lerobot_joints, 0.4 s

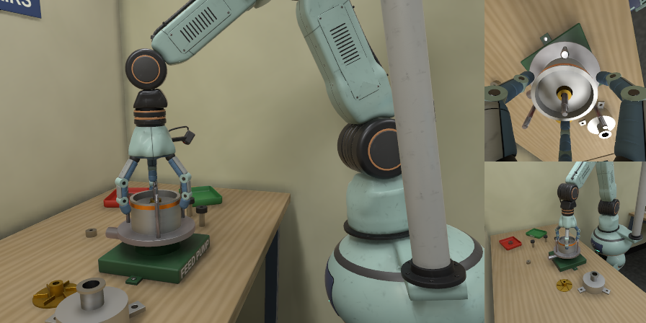R joints -22 9 111 -6 51 -95, 380 152 129, -1 -1 -100, -50 86 0, 107, tips 0 -61 147, 53 31 147, -53 31 147. Torso joints 165. Base. Camera 26 799 356, 25 -95 -20, -97 -26 0
{"j1.pos": -21.9, "j2.pos": 8.5, "j3.pos": 110.9, "j4.pos": -5.7, "j5.pos": 51.0, "j6.pos": -95.1, "grip.pos": 75, "thumb_x.pos": 0.0, "thumb_y.pos": -61.4, "thumb_z.pos": 146.7, "index_x.pos": 52.8, "index_y.pos": 30.8, "index_z.pos": 146.5, "middle_x.pos": -53.1, "middle_y.pos": 30.7, "middle_z.pos": 146.6, "t1.pos": 164.9, "forward.pos": 0.0, "left.pos": 0.0, "turn_left.pos": 0.0}

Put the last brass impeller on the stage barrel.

{"j1.pos": -22.6, "j2.pos": 4.4, "j3.pos": 106.6, "j4.pos": -5.2, "j5.pos": 59.4, "j6.pos": -95.4, "grip.pos": 73, "thumb_x.pos": 0.0, "thumb_y.pos": -58.4, "thumb_z.pos": 146.7, "index_x.pos": 50.4, "index_y.pos": 29.5, "index_z.pos": 146.5, "middle_x.pos": -50.7, "middle_y.pos": 29.3, "middle_z.pos": 146.6, "t1.pos": 164.9, "forward.pos": 0.1, "left.pos": 0.1, "turn_left.pos": 0.0}
